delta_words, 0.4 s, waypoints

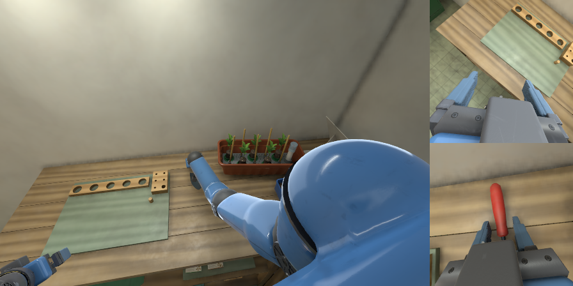R -115 827 702, -11 82 56, 98 0 20, 46. L -452 573 132, -36 82 44, 78 0 63, 94. Base. Camera 847, 0 68 73, 100 0 0

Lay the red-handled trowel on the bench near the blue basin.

R right 0 tipaway 0 close 40 L right 0 B500500500
